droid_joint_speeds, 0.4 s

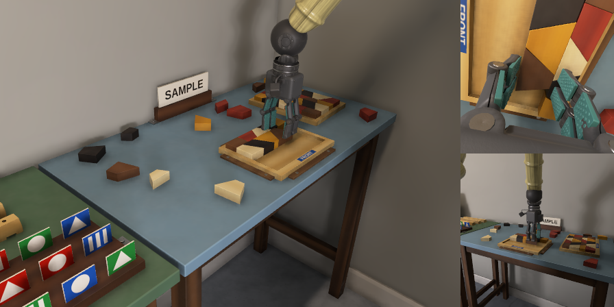R joints 153 22 -11 117 -25 -34 -66, 617 -431 46, 0 0 -100, 92 -39 0, 56. Torso joints 476. Camera 440 600 530, 25 -84 -48, -95 -31 4

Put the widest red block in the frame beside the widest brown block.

[0.02, 0.00, 0.00, -0.01, 0.01, -0.03, 0.00, 0.50, 0.000]
